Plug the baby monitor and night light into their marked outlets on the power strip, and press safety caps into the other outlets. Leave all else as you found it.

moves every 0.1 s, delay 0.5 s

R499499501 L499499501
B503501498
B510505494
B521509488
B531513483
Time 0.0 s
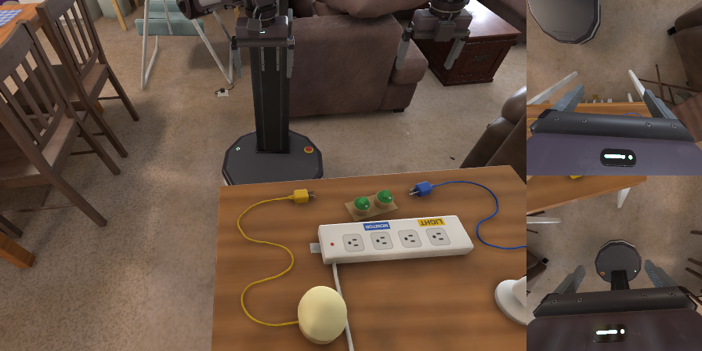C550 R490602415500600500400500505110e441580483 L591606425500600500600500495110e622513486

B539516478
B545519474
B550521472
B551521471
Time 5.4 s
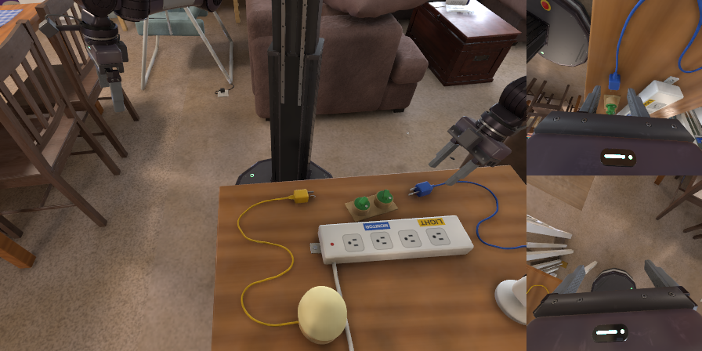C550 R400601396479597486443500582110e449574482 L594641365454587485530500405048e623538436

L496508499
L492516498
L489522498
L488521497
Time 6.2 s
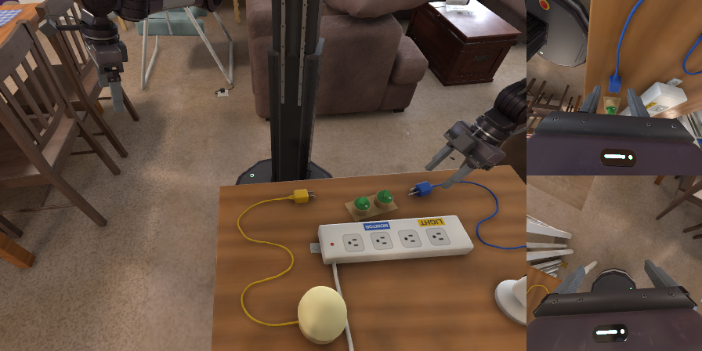C550 R400601397479597486443500582110e449574482 L592645364454587486530500405048e622541434

hold
hold
L500499501500500500460
L500499501500500500460
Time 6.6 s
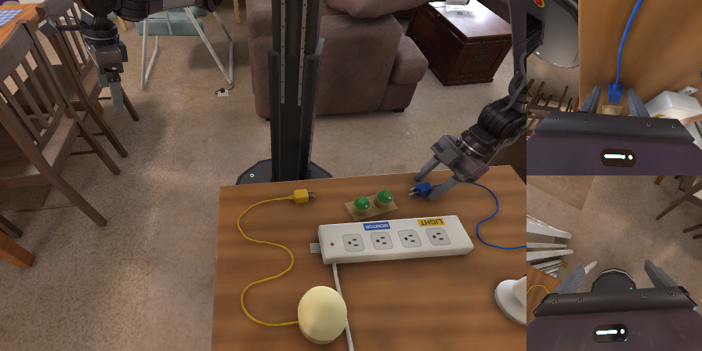C550 R400601396479597486443500582110e449574482 L588653363454587486530500405048e620546431

L499499501500500500460
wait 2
L499499501500500500461
hold
L500499501
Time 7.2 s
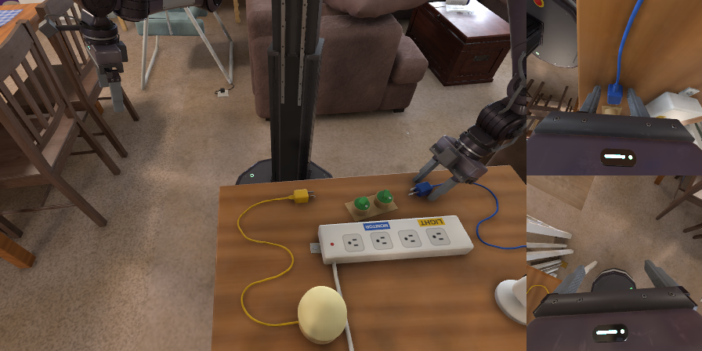C550 R400601396479597486443500582110e449574482 L588654363453587486530500405048e619546431

hold
hold
hold
hold
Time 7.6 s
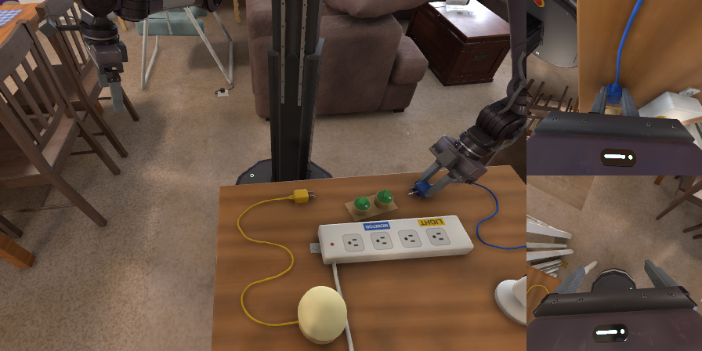C550 R400601396479597486443500582110e449574482 L587654363453587486530500405024e619546431

hold
L499497501
L499494501
L499488501
L499481501499502500500
L496475497496507500500
L493472494493513500500
L490472489488522500500
L486475485483530501500
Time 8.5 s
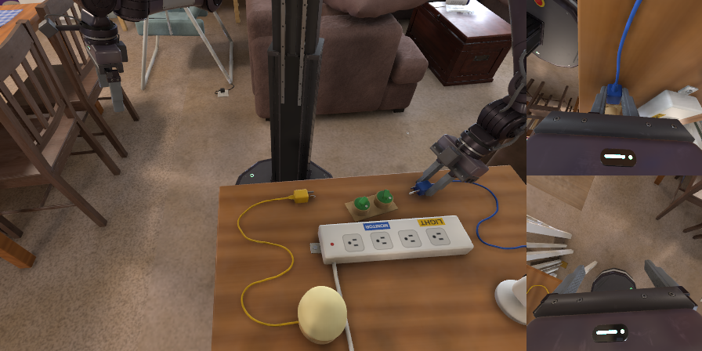C550 R400601396479597486443500582110e449574482 L587652363454587486530500405024e620546431

L483478481478536501500
L482480479475539501500
L481481478473540502500
L481481477471540502500
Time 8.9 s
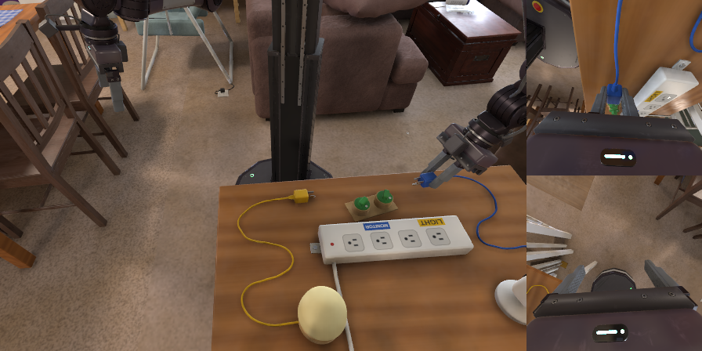C550 R400601397479597486443500582110e449574482 L586641361452586486516493401024e623540432

L482481478470538502500
L482482479469537502500
L482485480468536502500
L483489480466535502500
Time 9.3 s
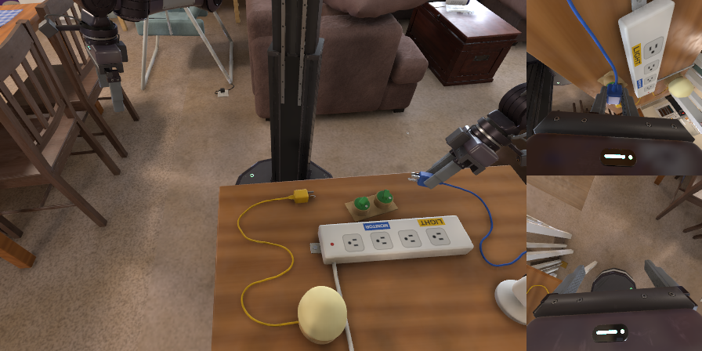C550 R400601396479597486443500582110e449574482 L578632352442580487464460416024e626534423

L483494481465534502500
L483499483464534502500
L483503484464533503500
L483506484463531503500
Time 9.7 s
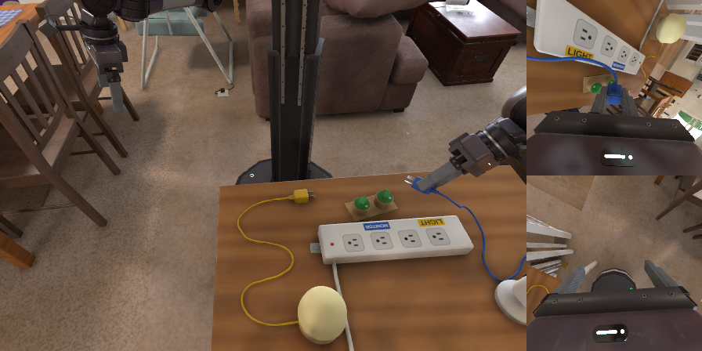C550 R400601396479597486443500582110e449574482 L570625342432572489432432474024e628528411

L483507485462529503500
L484508486463527503500
L484510488466523503500
L485512492471519503500
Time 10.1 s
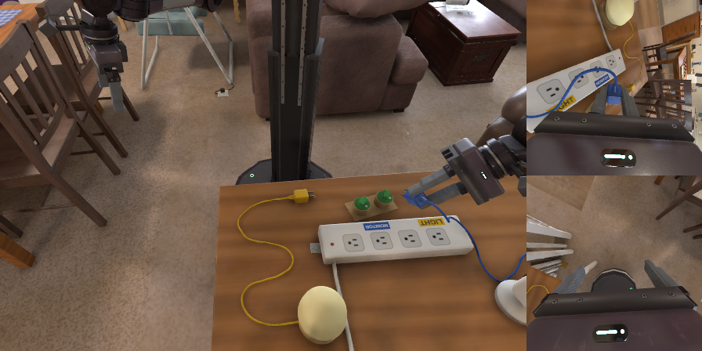C550 R400601396479597486443500582110e449574482 L563623334423563491440434546024e625531402

L487513496479514502500
L490511498486508501500e491504488
L494507500492504500500e496500492
L498503501496502500500e498499496
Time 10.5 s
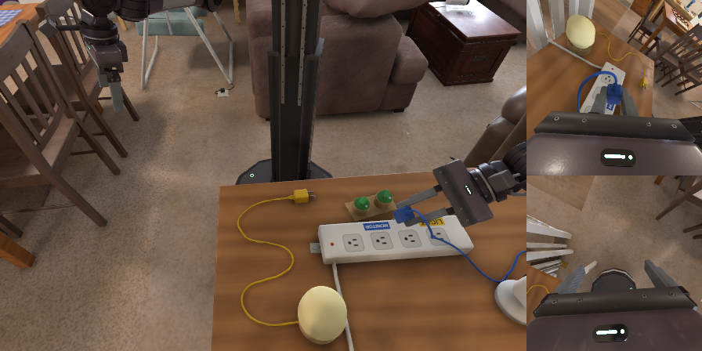C550 R400601396479597486443500582110e449574482 L555628326415553493478476595024e617540392

hold
hold
hold
hold
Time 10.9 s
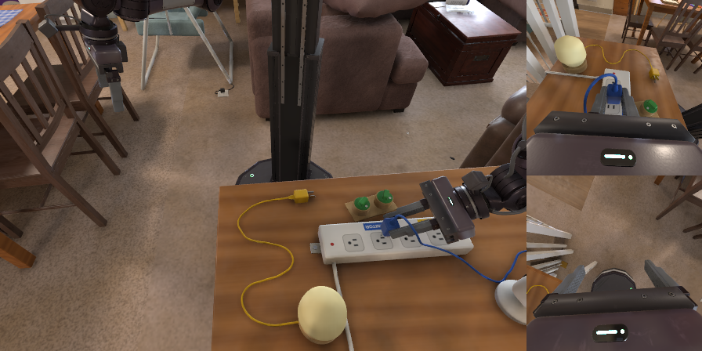C550 R400601396479597486443500582110e449574482 L550633325413549494492498600024e613543387

hold
L499499501
L498501501
L498503501
L499504501
L499504500e498499495
L499504501
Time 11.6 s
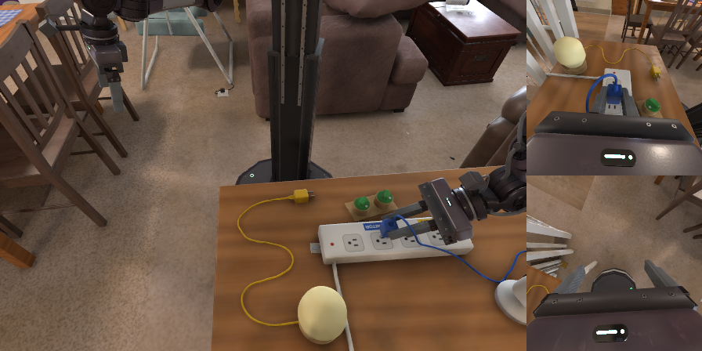C550 R400601396479597486443500582110e449574482 L550633325413549494493500600024e612542386

L500504501
L500504501
L499504501
L500505502500500499500e497499495
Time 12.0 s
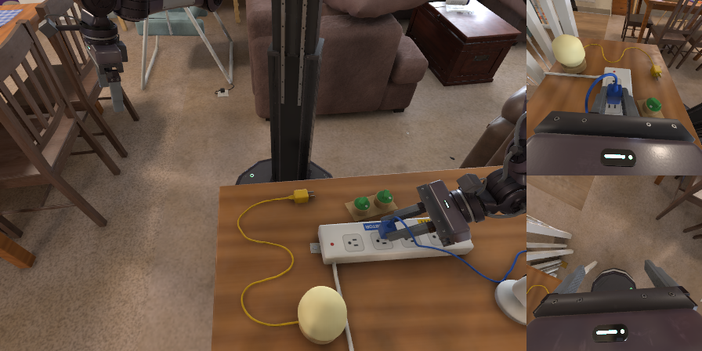C550 R400601397479597486443500582110e449575482 L550636325413548494493500600024e611543385

L500505502e497498495
L500506502e497500496
L500507503501500499500
R500500501 L500507503501500498500
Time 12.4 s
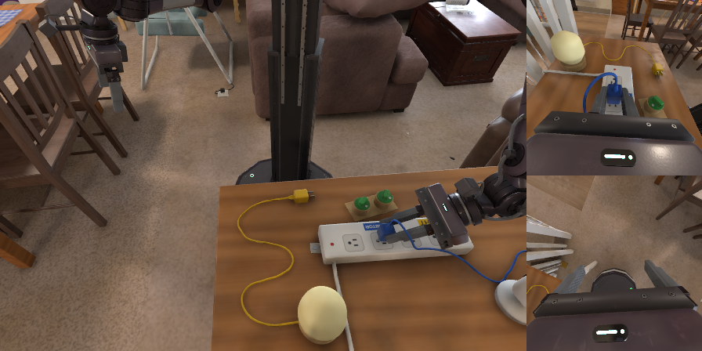C550 R400601396479597486443500582110e449575482 L550637324413548494493500600024e610544384

L501509503
L501510504
L501511504501500497500
L501512504502500497500
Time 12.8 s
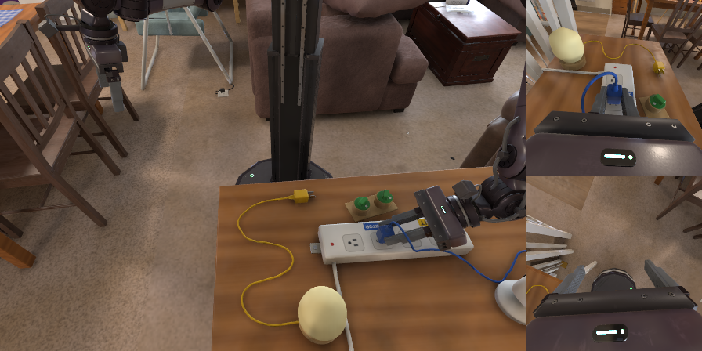C550 R400601397479597486443500582110e449574482 L550639324413548494494500600024e609543382

L502513504
L502515505502499496500
L502516505
L503518506502500495500e497501497
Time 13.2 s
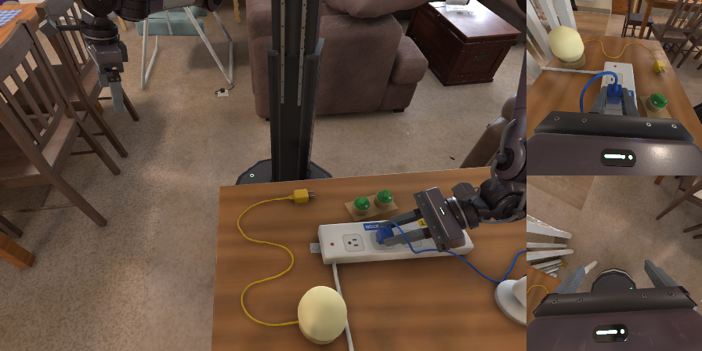C550 R400602397479597486443500582110e449574482 L550640324413548494494500600024e608544382

L503520506503500495500e496501496
L504519506504499494500
R501500499 L501501499500500500500
hold
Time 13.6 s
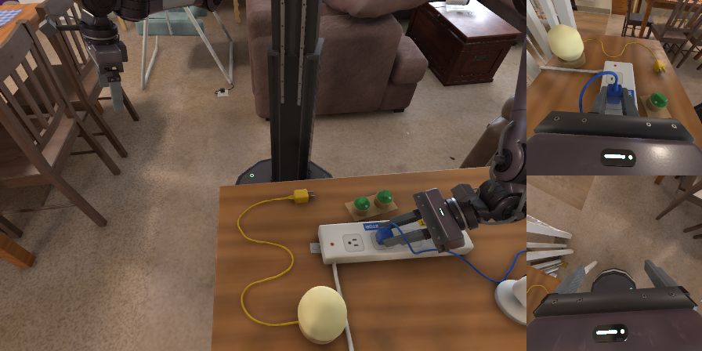C550 R400602397479597485443500582110e449574482 L550641324413548494493500600024e607545381

hold
hold
hold
hold
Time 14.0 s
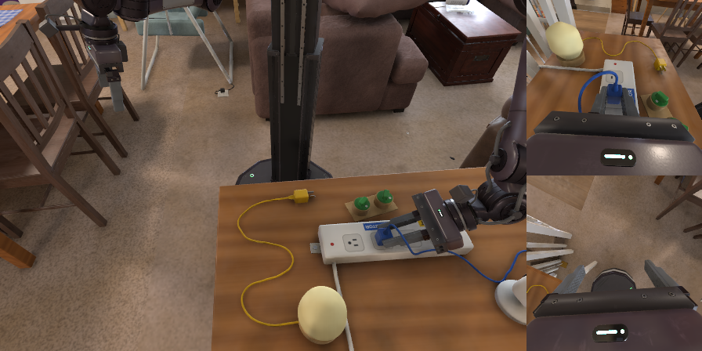C550 R400602397479597485443500582110e449574482 L550642325413549495494500600024e607544380

L501498499
L501496499
L501495499
hold
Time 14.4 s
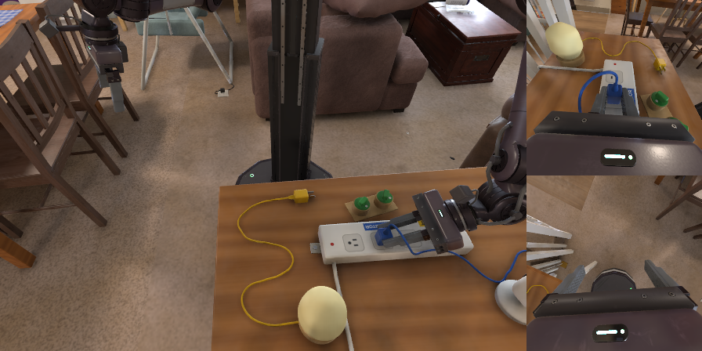C550 R400602397479597486443500582110e449575482 L550642325413549495494500600024e607544381

hold
L501496499
L501497499499500500540
L501498499499500500540
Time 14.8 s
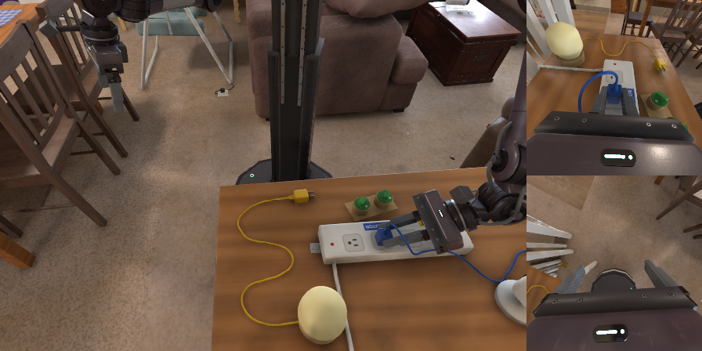C550 R400602396479597486443500582110e449575482 L550642325413549495494499600024e608544381

L501498499499499500540
L501498500500499500540
L500499502500500500540
L499499501500500500540
L499499501500500500540
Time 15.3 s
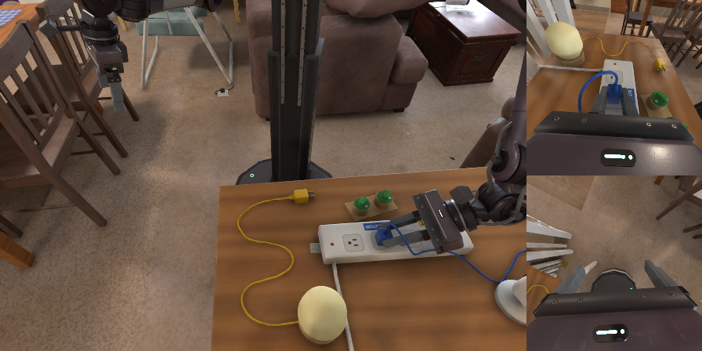C550 R400602397479597486443500582110e449574482 L550642325413549496494499600024e608544381

L499499501500500500540
L500499501500500500530
hold
hold
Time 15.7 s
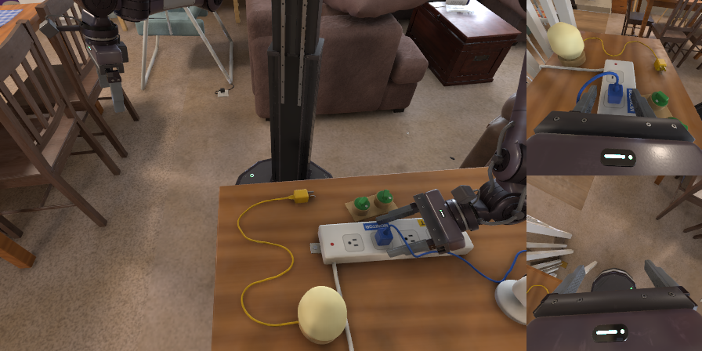C550 R400602396479597486443500582110e449574482 L550641324413549495494500600064e608543381

hold
hold
L501499501
L505498501
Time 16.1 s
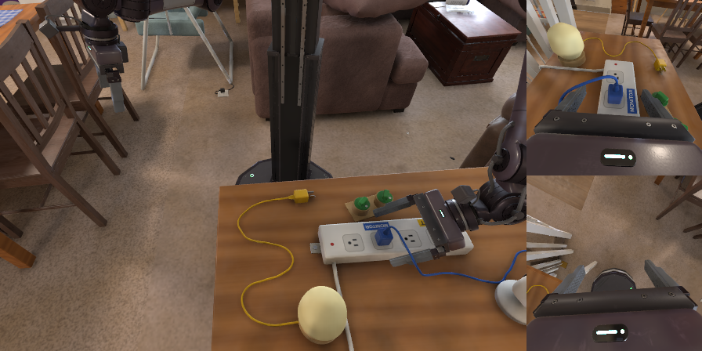C550 R400602397479597486443500582110e449574482 L550641324413549495494499600109e608543381

L513497502
L520495503
L524494503
L526494503
L526494503
L521494503
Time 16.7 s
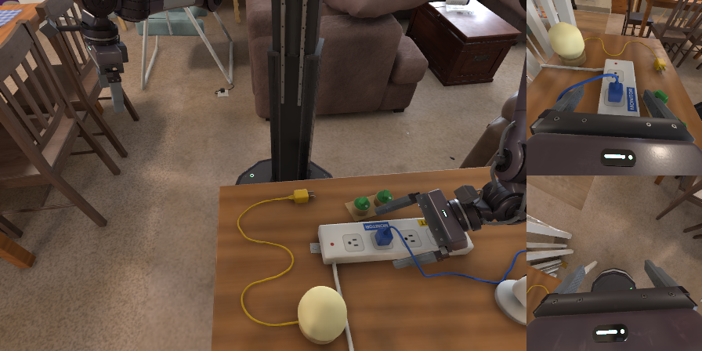C550 R400602396479597486443500582110e449574482 L552641324413549495494499600110e608543381

L514496502
L507497501
L502498501
hold
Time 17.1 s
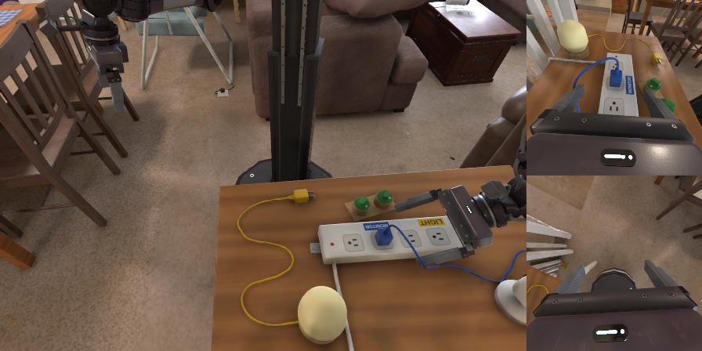C550 R400602397479597486443500582110e449574482 L564639325413549495494499600110e611540382

hold
L500498503500500499460
L500495505500500497460
L501489510500500493460
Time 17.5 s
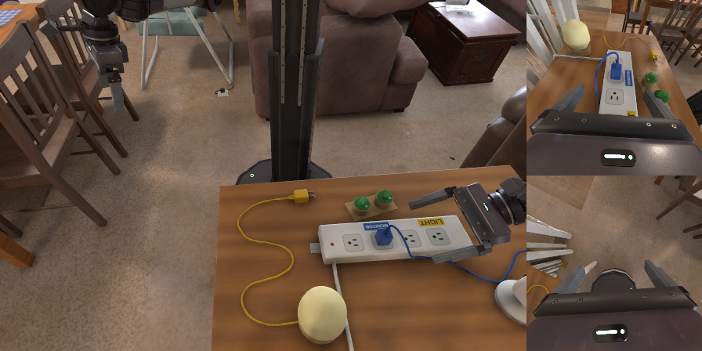C550 R400602396479597486443500582110e449574482 L569638325413549495494500600110e611539382

L502481515501500488500e523464512
L502473522502500483460
L501469527503500479460
L495471530503501476472
L486475529503501474500
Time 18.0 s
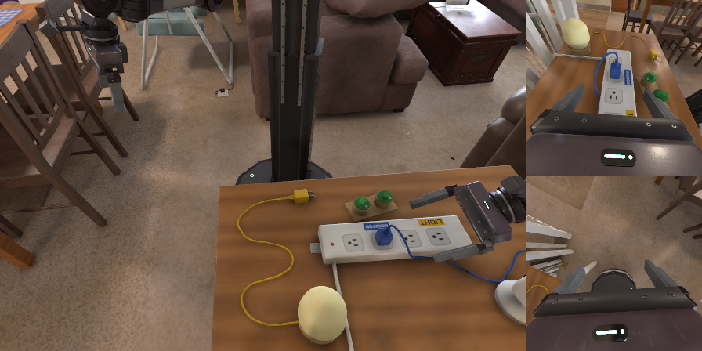C550 R400602396479597486443500582110e449574482 L569637326414550495494499600110e613538383

L474485525503501474500
L464495522504500474500
L456502519504500474500
L453505517503500475500
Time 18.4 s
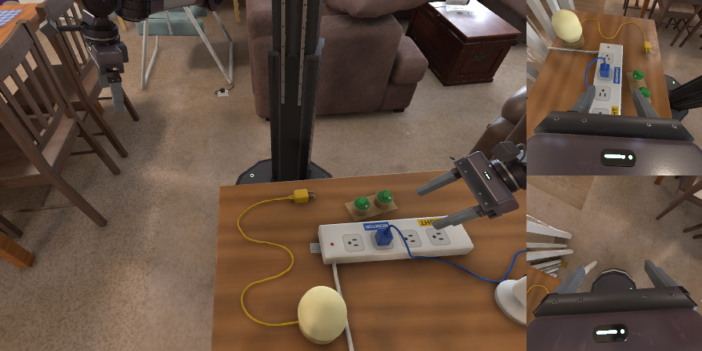C550 R400602397479597486443500582110e450574482 L571627334429570496493499600061e624519391

L453506516502500476500
L453506515502500477500e443536439
L455507514502499478500e428524435
L458507512501499479500e419512441
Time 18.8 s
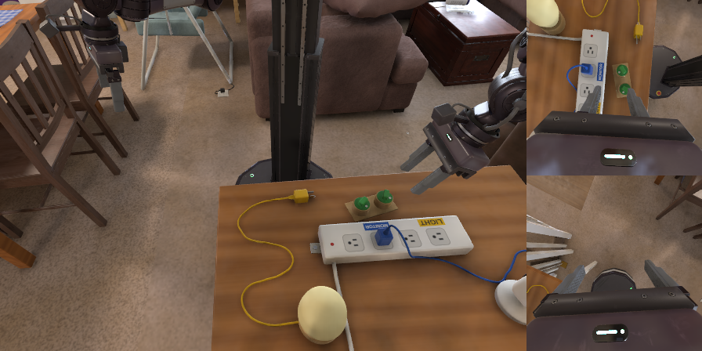C550 R400602397479597486443500582110e449574482 L561620345461592500493497600047e626513393

L460510511502500480500e410502450
L461515508502500481500e404495462
L461519505501499483500e401493477
L461524502501499485500e404497494
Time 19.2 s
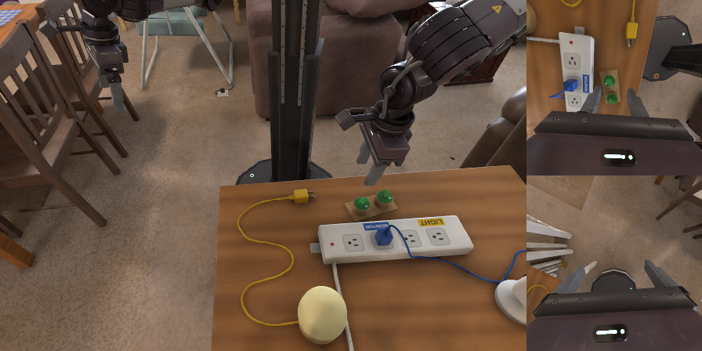C550 R400602396479597486443500582110e449574482 L541623353496600503492497600047e609529372

L463526500501500487500e411503509
L470522500500500491500e429506517
L478516500500500494500e449507519
L488510500500500497500e468505514
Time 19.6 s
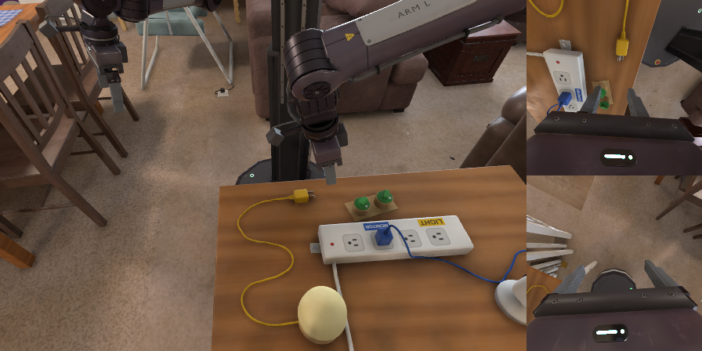C550 R400602396479597486443500582110e449574482 L521629357529595505490498599047e560530350

L495505500500500499500e484500507
L499501500e493501503
hold
hold
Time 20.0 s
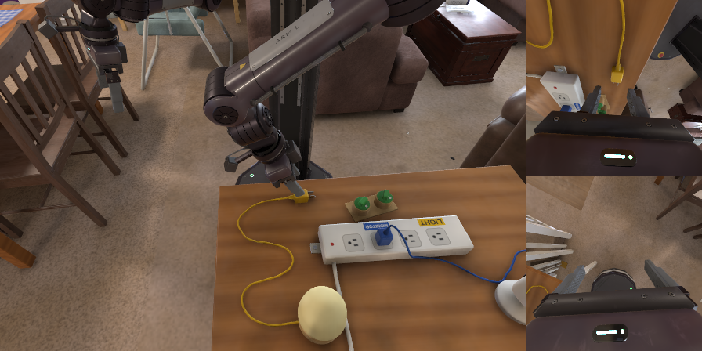C550 R400602397479597486443500582110e449574482 L508639357545589506489499599047e533531354

hold
hold
hold
hold
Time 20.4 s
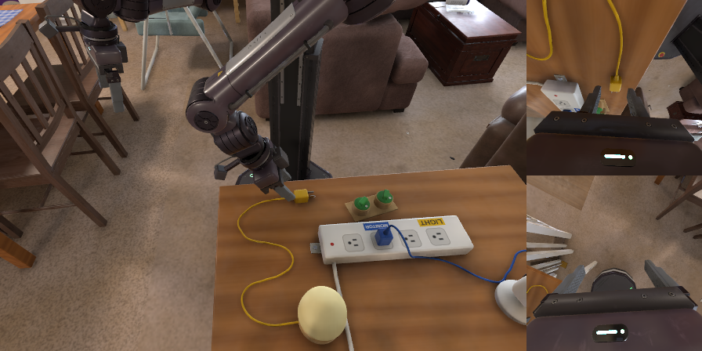C550 R400602397479597486443500582110e449574482 L504641357548587506489500599047e525532358

L502500500
L503500500
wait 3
L503503502500501500500
R501499501 L507507504
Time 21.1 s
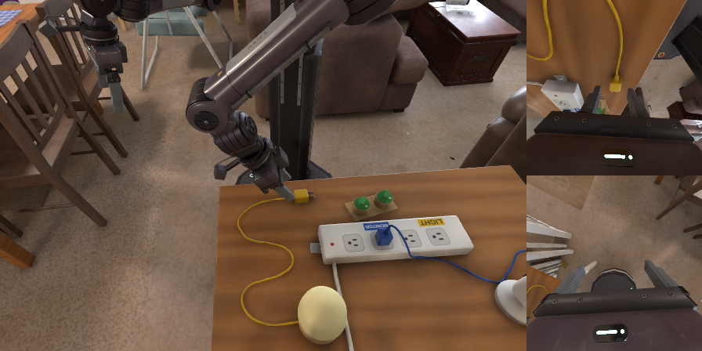C550 R400602397479597486443500582110e450574482 L504642357548588506489500599047e525532358

L511515505
L515521505499501500500
L514521504
L511517503
L507511501
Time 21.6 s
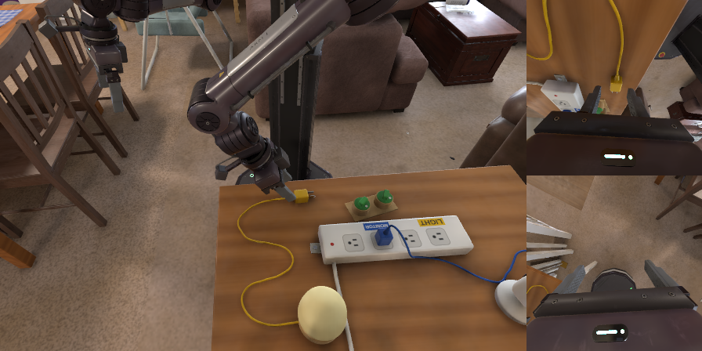C550 R400602397479597486443500582110e450574482 L505642357548588506489500599047e525533358

L504505501
L502501501
hold
hold
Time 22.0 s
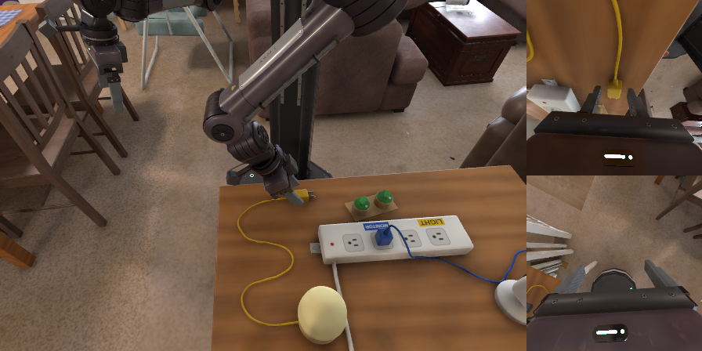C550 R400602397479597486443500582110e450574482 L510650359548587504490500600047e527537360

L501499500500500500460
L501499500500500500460
L501500501500500500460
L501500501
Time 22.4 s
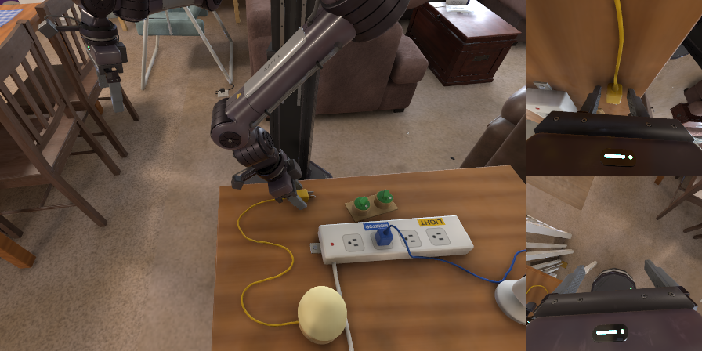C550 R400602397479597486443500582110e450574482 L512653359548587504490500600047e528539360

L501499501500500500462
hold
hold
hold
hold
